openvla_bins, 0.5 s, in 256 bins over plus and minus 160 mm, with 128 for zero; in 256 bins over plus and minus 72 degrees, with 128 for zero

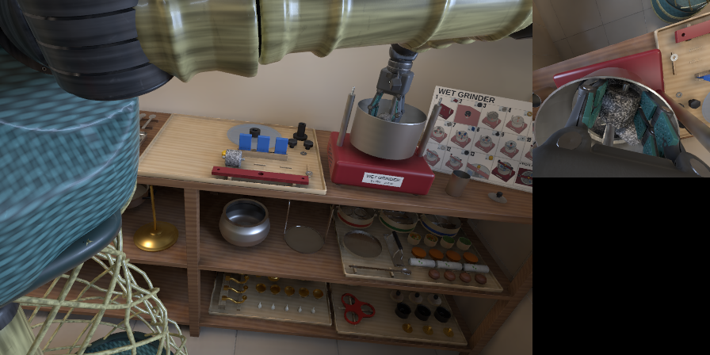R 351 -174 1006, -10 84 53, -81 -38 45, 55. Base. Camera 581, 10 -84 -54

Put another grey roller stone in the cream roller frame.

128 136 133 128 126 127 102 128 128 128
